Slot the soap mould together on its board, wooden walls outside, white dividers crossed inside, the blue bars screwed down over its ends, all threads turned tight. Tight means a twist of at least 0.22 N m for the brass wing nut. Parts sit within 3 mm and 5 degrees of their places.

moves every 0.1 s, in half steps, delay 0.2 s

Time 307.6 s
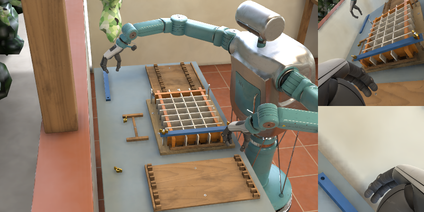C534 R442750712501600499403501474038t515521625i524573625m506574625e529702751 L576734544500600500576500435040t515481624i524426625m507425625e662698533

R481546512502508502500
R491528502
R498512502
hold
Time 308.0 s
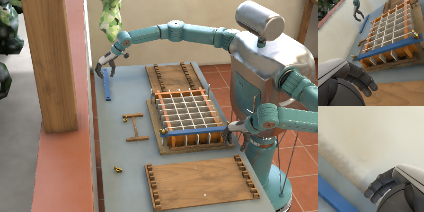C534 R434762719500600500401500484038t515521625i524573625m506574625e526708745 L576734544500600500576500435040t515481624i524426625m507425625e662698533

hold
R500512500
R500526500
R500534500
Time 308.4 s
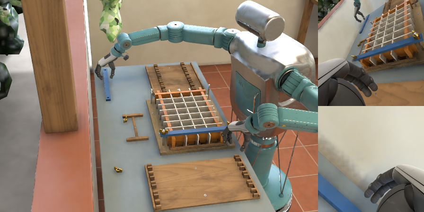C534 R434763719500600500401500484038t515521625i524573625m506574625e526708745 L576734544500600500576500435040t515481624i524426625m507425625e662698533

R500534500t500503500i500498500m500498500
R500532500t500506500i500496500m500496500
R500524500i500496500e497504493
R500514500t500505500i500496500m500496500
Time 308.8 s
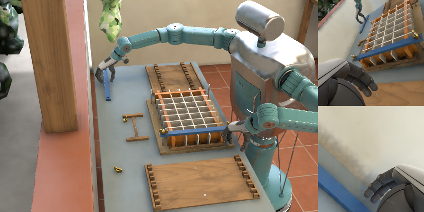C534 R434769719500600500401500484037t515521625i524573625m506574625e526711744 L576734544500600500576500435040t515481624i524426625m507425625e662698533

Rt500504500i500496500m500496500
Rt500505500i500496500m500496500
Ri500496500m500496500
Rt500505499i500501500m500496500
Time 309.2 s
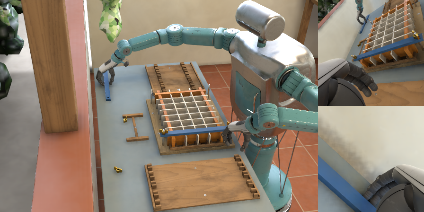C534 R434773719500600500401500484024t515528625i524567625m506568625e526712743 L577734544500600500576500435040t515481624i524426625m507425625e662698533

Rt500500499i500501500m500499500
Rt501510497i500495499m500497499
Rt501520494i499490498m500493497
Rt502527490i498487496m500489495
R500496500t502525491
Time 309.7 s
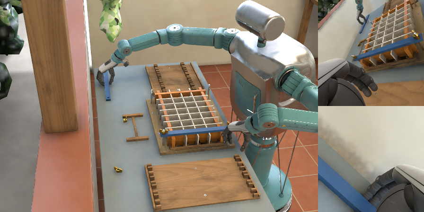C534 R434773719500600500401500484020t516530624i524565625m506565625e526712743 L577734544500600500576500435040t515481624i524426625m507425625e662698533

R500488500m499488495
R500466500
R500438500
R502414498500498500500
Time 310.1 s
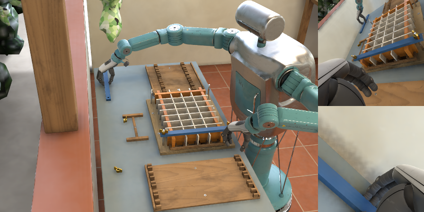C534 R434771719500600500401500484018t515532624i523565625m506565625e526711744 L576734544500600500576500435040t515481624i524426625m507425625e662698533

R505402497500496500500
R516404491500490500500
R534416483500482498500
R554438477500472498500e523472544
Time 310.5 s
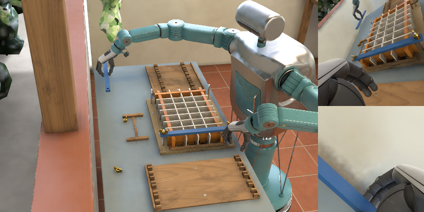C534 R434756719499600500401500483018t515531624i523565625m506565625e527705746 L576734544500600500576500435040t515481624i524426625m507425625e662698533

R568464469498466500500
R579484464498462500500
R586494461500460498500
R588498459500460498500
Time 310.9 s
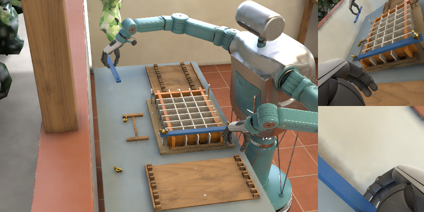C534 R444742714499600500406500466018t515531624i523565625m506565625e532700755 L576734544500600500576500435040t515481624i524426625m507425625e662698533

R588502459498460498500
R586502459498460498500
R586502459498458498500
R586500459500458498500
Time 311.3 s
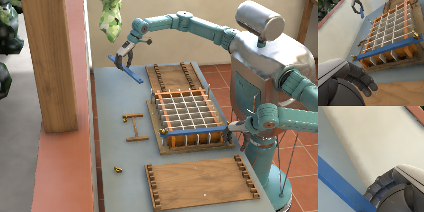C534 R463741706499600500420500440018t515531624i523565625m506565625e538701764 L576734544500600500576500435040t515481624i524426625m507425625e662698533

R588500459500460498500
R588502459498460498500
R586502459498460498500e515496515
R586502459498460498500
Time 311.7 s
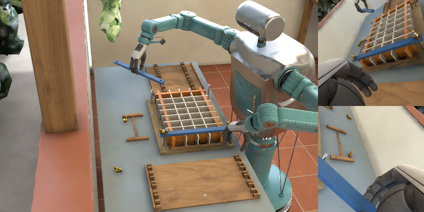C534 R483741697499600501443500418018t515531624i523565625m506565625e544703770 L576734544500600500576500435040t515481624i524426625m507425625e662698533

R586500459500460498500
R588502459500460498500
R588500459500460500500
R586500459498460500500
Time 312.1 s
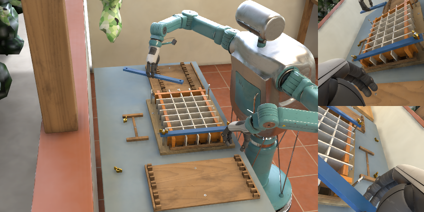C534 R499742689500600500466500406018t515531624i523565625m506565625e545702771 L577734544500600500576500435040t515481624i524426625m507425625e662698533

R586500459498460498500
R582504460500462498500
R577508465500464498500
R561510472500472498500
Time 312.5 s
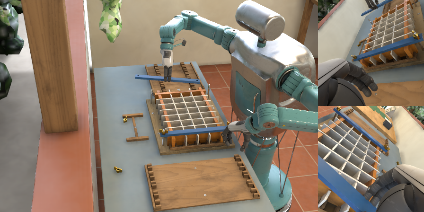C534 R518742681499600500495500400018t515531624i523565625m506565625e544702770 L576734544500600500576500435040t515481624i524426625m507425625e662698533

R539510482498482498500
R521506490498490500500
hold
hold
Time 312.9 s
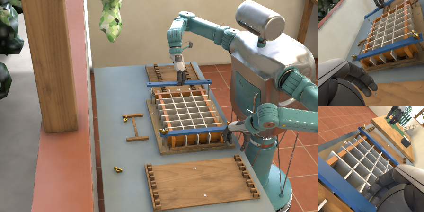C534 R530744675500600500515500401018t515531624i523565625m506565625e541702767 L576734544500600500576500435040t515481624i524426625m507425625e662698533

R500500500
hold
hold
R500504502500500498500
R500510502
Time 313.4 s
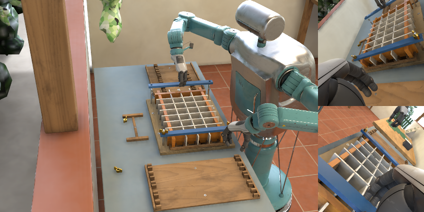C534 R532744674500600500517500401018t515531624i523565625m506565625e541703767 L576734544500600500576500435040t515481624i524426625m507425625e662698533

R500512502498500498500
R500510502
R500510500e502496502
R500510500
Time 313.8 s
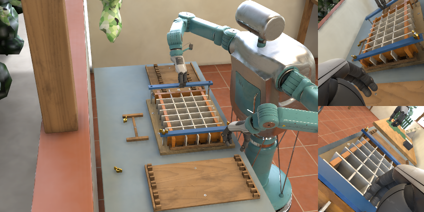C534 R532746675501600499517499401018t515531624i523565625m506565625e541703768 L576734544500600500576500435040t515481624i524426625m507425625e662698533

R500506500
R500506500
R500504500
hold
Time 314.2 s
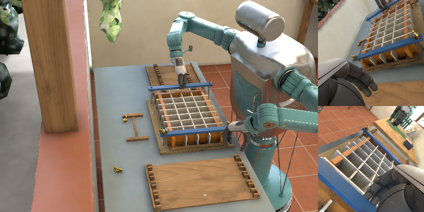C534 R532748675501600499517499401018t515531624i523565625m506565625e541703768 L576734544500600500576500435040t515481624i524426625m507425625e662698533

hold
R500510500
R500520500
R498520498
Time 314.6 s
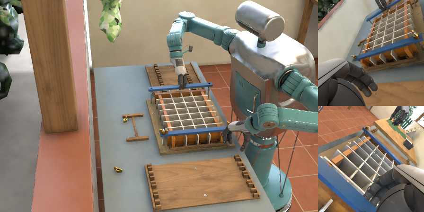C534 R531748675501600499517499401018t515531624i523565625m506565625e541703768 L576734544500600500576500435040t515481624i524426625m507425625e662698533

R499512496
R498506498
R500502502
R499502506
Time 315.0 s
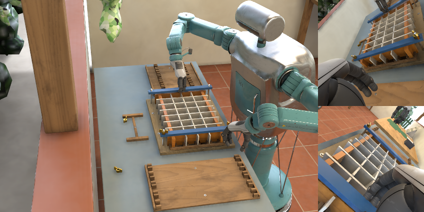C534 R531752674501600499517499401018t515531624i523565625m506565625e541704767 L576734544500600500576500435040t515481624i524426625m507425625e662698533

R499502506
R502502502
R503502497
R503502497
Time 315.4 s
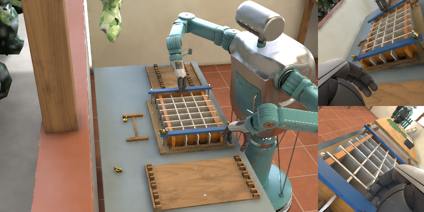C534 R531752675501600499517499401018t515532624i523565625m506565625e541704768 L577734544500600500576500435040t515481624i524426625m507425625e662698533

R502502498
R502500502
R501500504
R502502502
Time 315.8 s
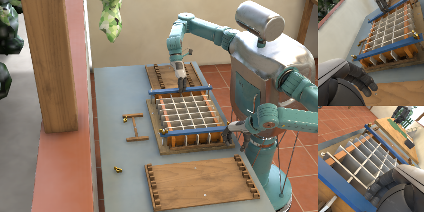C534 R532753675501600499517499401018t515531624i523565625m506565625e541705768 L576734544500600500576500435040t515481624i524426625m507425625e662698533

R500502498
R499504496
R499504496
R498504500
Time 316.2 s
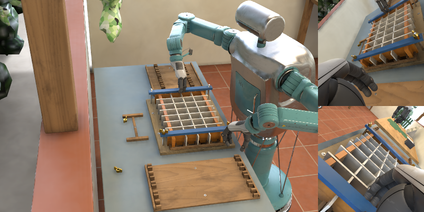C534 R532753675501600499517499401018t515531624i523565625m506565625e541705768 L576734544500600500576500435040t515481624i524426625m507425625e662698533

R500504502
R500504502
hold
hold
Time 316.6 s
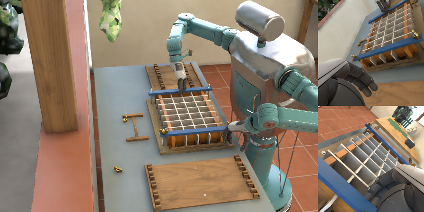C534 R532754675501600499517499401018t515531624i523565625m506565625e541705768 L576734544500600500576500435040t515481624i524426625m507425625e662698533

Rt501512497i500494498m500494498
R500500500t500499500i500499500m500499500
Ri500501500m500501500
R500500500t500499500i499502500m500502500
Rt500499500i500502500m500502500
R500498500t500498500i500503500m500503500
R500486500t500491500i500506500m500506500
R500472500t500492500i500504500m500505500
R500454500t500495500m500502500
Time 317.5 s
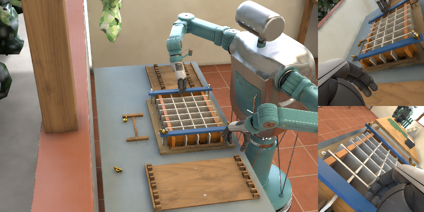C534 R532754675501600499517499401024t515528624i523568625m506568625e541705768 L576734544500600500576500435040t515481624i524426625m507425625e662698533

R500442500
R500448500
R500464500i501500500
R500482500
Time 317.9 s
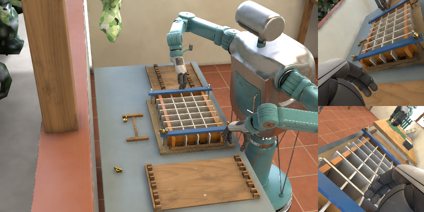C534 R532744675501600499517499401035t515521624i523572625m506572625e541702767 L576734544500600500576500435040t515481624i524426625m507425625e662698533

R500494500
hold
hold
B500501496
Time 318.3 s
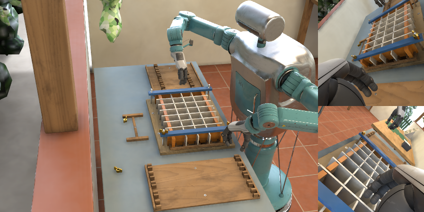C534 R532740675501600499517499401035t515521624i524572625m506572625e541701767 L576734544500600500576500435040t515481624i524426625m507425625e662698533

B500504487
B500508473
B500511459
B501514447
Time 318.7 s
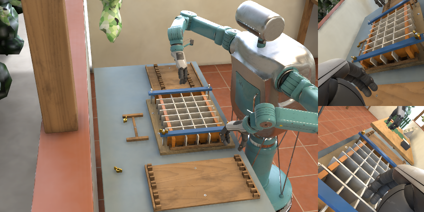C534 R532740677501600499514499401035t515521624i524572625m506572625e543701768 L573734545500600500574500433040t515481624i524426625m507425625e660698532

B501516439
B501518433
B501519430
B501519429
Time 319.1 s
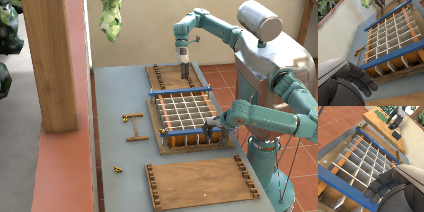C534 R538740692501600499494499400035t515521624i524572625m506572625e567702780 L552734554500600500560500420040t515481624i524426625m507425625e633698524

B502518432
B502516438
B501514447
B500511458
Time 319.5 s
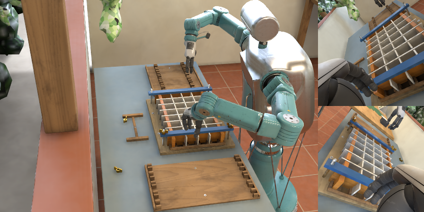C534 R546740705501600499476499403035t515521624i524572625m506572625e588702785 L534734567500600500544500410040t515481624i524426625m507425625e611698523

B500507470
B500504484
hold
hold
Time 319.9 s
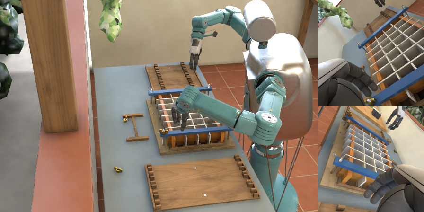C534 R552740713501600498464499407035t515521624i524572625m506572625e607702788 L524734577500600500533500405040t515481624i524426625m507425625e592698524

hold
hold
R498498510500502500500 L492504509500496500500t500496500i500503500m500503500
R495496523 L482506517500490500500t500495500i500505500m500505500
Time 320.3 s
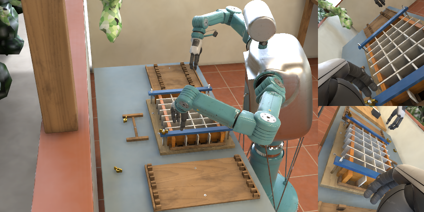C534 R552740713501600499464499407035t515521624i524572625m506572625e607702787 L524734577500600500533500405040t515481624i524426625m507425625e592698524

R489494543500504500500 L467510532500482500500t500498500i500501500m500501500
R485492560500508500500 L452512545500474500500t500494499i500503499m500502499
R482490576502510500500 L441514557500470500500t500499500i500502500m500502500
R479488588502510500500 L433514564500466500500t500496500i500503500m500503500
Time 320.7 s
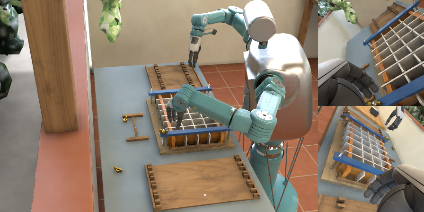C534 R550739719500600498462499407035t515521624i524572625m506572625e610702788 L519736582500600500542500409033t516477624i524429625m507428625e589697525

R476486593502512500500 L431514567500464502500t500491498i499505499m500505499e443466539
R476486593502512500500 L429514567500462502500t500501500i500499500m500501500
R481488582502510500500 L429510567502462502500i500498500m500499500
R484490568502508500500 L429510567502462502500m500498501
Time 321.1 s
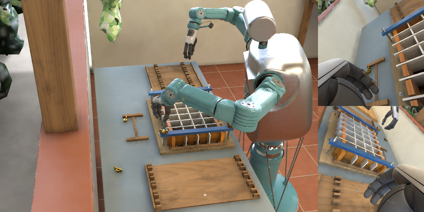C534 R546736737500600499455499411035t515521624i524572625m506572625e617703790 L505739595501600500563499422022t516470623i523433625m507433624e577691532

R488492548502506500500 L429508567500462502500
R493496533500504500500 L429508567500462502500e441470575
R496498518 L431510565500462502500e444476580
L432518561500462502500e447482587
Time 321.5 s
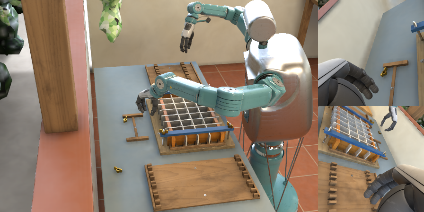C534 R543734750500600500450500413035t515521624i524572625m506572625e619703790 L490741609501600500581499442030t515475624i524430625m507431625e564685545

R500500498502500500500 L436532560500462502500
R500500498 L439544557500464502500
L442554553502464502500
L447560548502466502500
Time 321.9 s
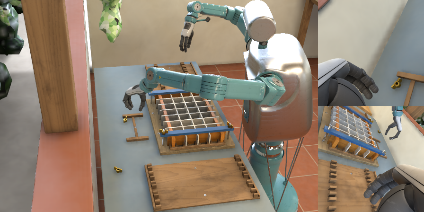C534 R543734752500600500450500414035t515521624i524572625m506572625e619703790 L475748624501600500595499469030t515476624i524430625m507431625e550683568

L457562540500472502500e469550571
L468558528500478502500
L481546514500486502500
L491532506
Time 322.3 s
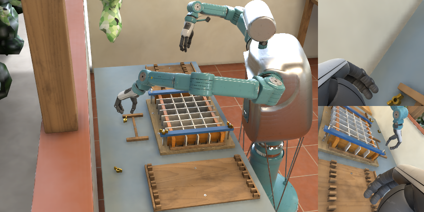C534 R542734752500600500450500414035t515521624i524572625m506572625e619703790 L466760632501600500599499489030t515476624i524430625m507431625e543692583

L498518502
hold
L500500500
hold
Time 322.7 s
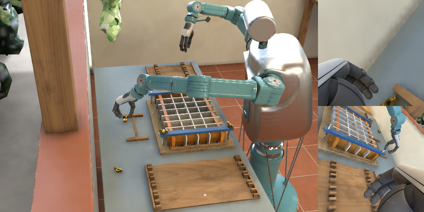C534 R542734752500600500450500414035t515521624i524572625m506572625e619703790 L465765633500600500600500491030t515476624i524430625m507431625e542695585

hold
L498508508
L499516514
L499526516
L498530512t500497500i500501500m500503500
L499528506t500495500i500503500m500505500
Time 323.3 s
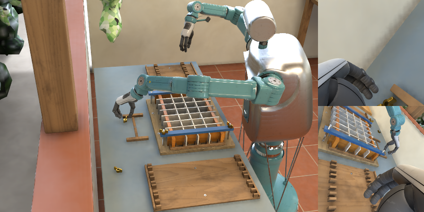C534 R542734752500600500450500414035t515521624i524572625m506572625e619703790 L464767635500600500600500491030t515476624i524430625m507431625e541697587

L500522502m500505500
Lt500496500i500503500m500505500
L500504500t500496500i500504500m500505500
L500500500m500505500
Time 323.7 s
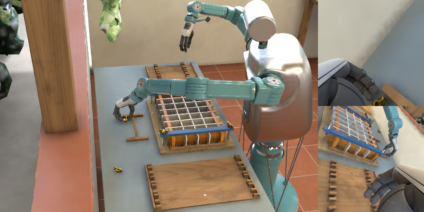C534 R542734752500600500450500414035t515521624i524572625m506572625e619703790 L464772636500600500600500491022t516471624i524433625m507436625e541700589

Lt499497500i500504500m500506500
Lt499496500i500504500m500506500
Lt500501500m500500499
Lt500501500i500504500
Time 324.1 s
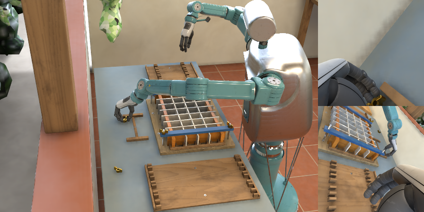C534 R542734752500600500450500414035t515521624i524572625m506572625e619703790 L464773636500600500600500491014t516468624i524437625m507441626e541700589

Li500504500
Li500504500
Li500504500
Li500504500
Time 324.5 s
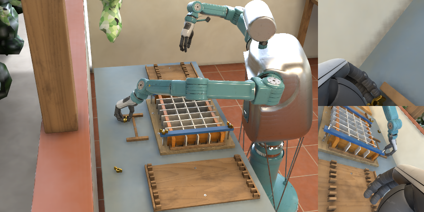C534 R542734752500600500450500414035t515521624i524572625m506572625e619703790 L464773636500600500600500491013t515469625i524442625m507440625e541700589

Lt500498500i500501500
Lt500493498i499501499m500502499
L500496500t501490497i499502499m499503499
L500486500
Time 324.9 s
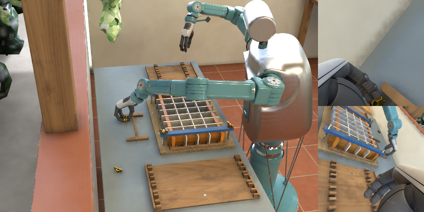C534 R542734752500600500450500414035t515521624i524572625m506572625e619703790 L464773636500600500600500491011t515469625i524445625m507441625e541700589

L502466502t501492498i499504499m500504499
R500500500 L503442503t501491498i499506498m500505498e506462493
L510422510m500506497e507448497
L520408521500502500500t501489497i499506498m500507498
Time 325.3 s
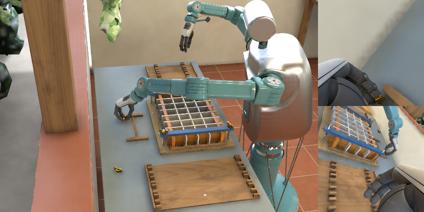C534 R542734752500600500450500414035t515521624i524572625m506572625e619703790 L464769636500600500600500491009t516466624i524444625m506440625e541698588

L534408534500504500500i499506498
L542414544500506502500t500488497m499506498
L550432552500506502500t500487496i499506498m499507497
L560452562500506502500t501486496i498507498m499508497e513454515
